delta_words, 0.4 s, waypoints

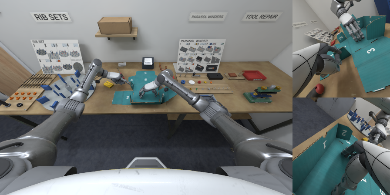R 18 611 493, -3 100 1, -100 -3 -1, 104, tips 9 -11 132, 25 113 135, 7 113 135, -11 113 132. L -210 591 601, 28 96 5, -95 29 -15, 0, tips 27 -85 102, 32 -124 129, 6 -44 71, -11 -41 63. Base. Head 0 52. Camera 622, 0 78 62, 100 0 0

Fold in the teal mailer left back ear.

R right 1 down 15 near 1 tipnear 1 close 11t501505501i500500500m497500501r500500500 L right 38 up 10 away 2 tipnear 2 tipleft 13t500500500i500500500m500500499r500500500 B500500500
